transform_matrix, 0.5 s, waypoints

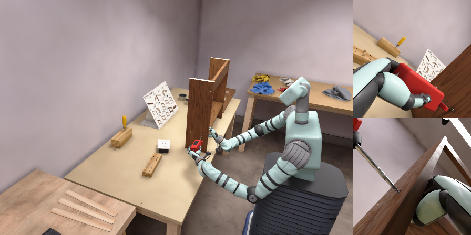R 650 -116 873, 100 2 -10, 9 1 100, 12, tips 10 23 104, 16 48 105, 0 49 105. L 629 95 876, 11 -99 1, -99 -11 1, 36, tips 21 -16 105, 17 -66 105, 3 -62 104. Base. Camera 277 1358 1787, 32 -82 -47, -92 -38 4
right matrix: -0.022 0.095 0.995 0.650 1.000 0.005 0.021 -0.116 -0.003 0.995 -0.095 0.873; gripper: 0.012; thumb: 0.010 0.023 0.104; index: 0.016 0.048 0.105; middle: 0.000 0.049 0.105
left matrix: 0.008 -0.993 0.115 0.629 0.009 -0.115 -0.993 0.095 1.000 0.009 0.008 0.876; gripper: 0.036; thumb: 0.021 -0.016 0.105; index: 0.017 -0.066 0.105; middle: 0.003 -0.062 0.104
base: 0.000 0.000 0.000

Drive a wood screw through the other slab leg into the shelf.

right matrix: -0.025 0.099 0.995 0.649 1.000 0.001 0.025 -0.112 0.001 0.995 -0.099 0.875; gripper: 0.000; thumb: 0.020 0.069 0.074; index: 0.016 0.018 0.086; middle: 0.004 0.033 0.097
left matrix: -0.002 -0.993 0.114 0.629 0.001 -0.114 -0.993 0.082 1.000 -0.002 0.002 0.877; gripper: 0.020; thumb: 0.016 -0.042 0.097; index: 0.017 -0.060 0.105; middle: 0.004 -0.053 0.103
